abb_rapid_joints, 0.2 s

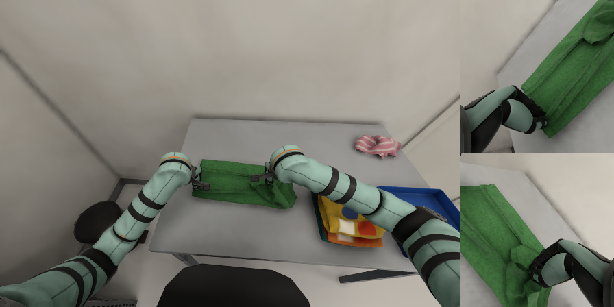R joints 47 37 -51 116 71 -116 105, 433 -95 79, -19 -1 -98, 98 4 -19, 0, tips 14 38 101, 17 45 104, 4 46 104. L joints 21 21 -24 118 54 -122 75, 420 152 46, -18 2 -98, -98 5 18, 0, tips 12 -33 104, 17 -43 106, 3 -41 106. Torso joints 269. Base. Camera 124 6 592, 64 6 -77, 8 -100 -1
T_ROB_R: MoveAbsJ [46.8,37.0,-50.8,116.1,71.2,-116.4,105.4], vmax, fine, tool0;
T_ROB_R: g_MoveTo 0.0;
T_ROB_R: Set_thumb [13.7,38.2,101.4];
T_ROB_R: Set_index [17.3,44.8,104.0];
T_ROB_R: Set_middle [3.6,45.9,103.8];
T_ROB_L: MoveAbsJ [20.6,21.0,-23.7,118.5,54.5,-122.1,75.2], vmax, fine, tool0;
T_ROB_L: g_MoveTo 0.0;
T_ROB_L: Set_thumb [12.1,-32.7,104.3];
T_ROB_L: Set_index [17.1,-43.0,105.7];
T_ROB_L: Set_middle [3.3,-41.2,106.0];
Set_torso [269.4];
Set_base [0.0,0.0,0.0];

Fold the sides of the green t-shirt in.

T_ROB_R: MoveAbsJ [48.1,36.2,-49.7,109.1,73.0,-110.9,96.0], vmax, fine, tool0;
T_ROB_R: Set_thumb [14.7,45.0,98.6];
T_ROB_R: Set_index [16.8,37.7,100.9];
T_ROB_R: Set_middle [4.2,43.7,102.7];
T_ROB_L: MoveAbsJ [23.2,19.7,-22.4,114.2,59.3,-126.0,76.2], vmax, fine, tool0;
T_ROB_L: Set_thumb [14.6,-48.8,98.0];
T_ROB_L: Set_index [16.3,-29.9,100.3];
T_ROB_L: Set_middle [4.0,-34.2,102.0];
